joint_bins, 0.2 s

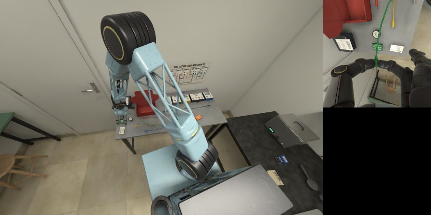R joints -25 37 7 120 113 -8 112, 621 324 226, 32 12 -94, -92 29 -27, 4, tips 0 -17 159, 30 95 176, 0 10 161, -30 95 176. Torso joints 683. Camera 10 178 1025, 56 -20 -80, -34 -94 0

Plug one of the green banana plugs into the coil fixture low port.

147 123 132 135 134 130 102 0 128 126 129 128 127 129 128 132 131 128 127 129 129
